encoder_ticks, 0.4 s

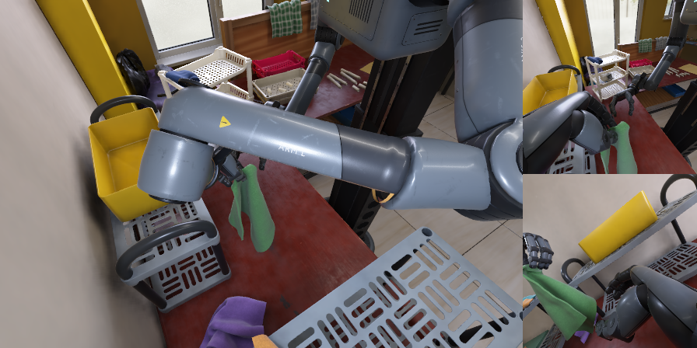R joints -21 17 -44 94 -7 10 85, 383 45 204, 16 95 -27, 99 -17 0, 50, tips 17 14 123, 27 80 125, 6 80 124, -16 80 121. L joints 27 57 -27 104 106 -90 -29, 443 200 363, -51 -4 -86, -21 97 8, 1, tips 17 -41 122, 25 -58 125, 6 -58 124, -13 -53 121. Torso joints 870. Base. Camera 500 534 743, -19 -63 -75, -94 33 -3
1808,2237,1544,3117,1965,2165,3018,50,17,14,123,27,80,125,6,80,124,-16,80,121,2357,2700,1742,3229,3249,1027,1718,1,17,-41,122,25,-58,125,6,-58,124,-13,-53,121,870,0,0,2048

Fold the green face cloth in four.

1809,2237,1544,3117,1965,2166,3018,50,17,14,123,27,80,125,6,80,124,-16,80,121,2357,2699,1742,3229,3249,1027,1718,0,19,-52,118,24,-50,122,6,-54,122,-13,-54,121,870,0,0,2048
